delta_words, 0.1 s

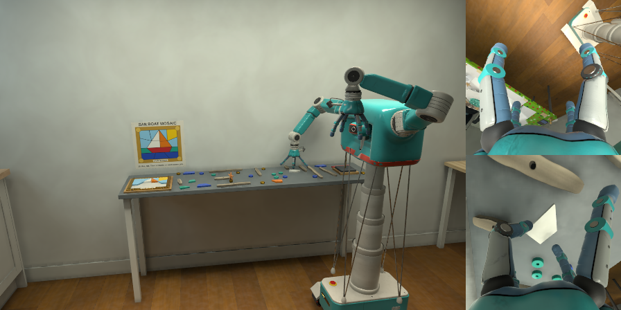R 424 694 2248, 1 100 1, -27 1 -96, 48, tips 0 -31 123, 92 0 112, 0 30 123, -93 0 111. L 445 253 1235, 0 100 0, -14 0 99, 126, tips 0 73 123, 73 0 123, 0 -73 123, -73 0 123. Base. Camera 738, -1 26 97, 100 2 0

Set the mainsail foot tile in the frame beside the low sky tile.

R right 1 down 21 tipaway 0 open 1t500499500i503500497m500500500r497500497 L right 1 B500500500
